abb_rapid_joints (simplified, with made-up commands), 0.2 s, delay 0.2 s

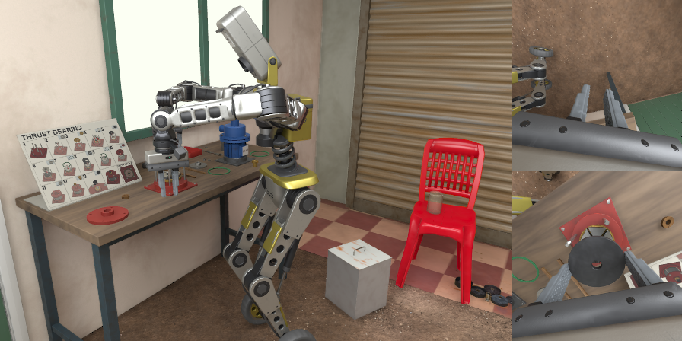R joints 94 54 -91 117 -87 91 -42, 388 -204 164, 0 0 -100, 97 26 0, 86. L joints 116 50 -122 83 -72 81 -63, 500 330 182, 0 0 -100, 100 1 0, 24. Torso joints 401. Base. Camera 709 1414 591, -38 -87 -31, -92 40 0
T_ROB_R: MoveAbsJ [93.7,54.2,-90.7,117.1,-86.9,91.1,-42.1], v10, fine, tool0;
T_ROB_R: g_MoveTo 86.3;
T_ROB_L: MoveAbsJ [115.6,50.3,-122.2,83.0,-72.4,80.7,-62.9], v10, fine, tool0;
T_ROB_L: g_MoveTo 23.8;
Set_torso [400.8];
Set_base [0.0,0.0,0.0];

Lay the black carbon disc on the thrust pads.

T_ROB_R: MoveAbsJ [91.3,54.5,-91.8,117.6,-89.8,88.7,-41.9], v80, fine, tool0;
T_ROB_R: g_MoveTo 74.8;
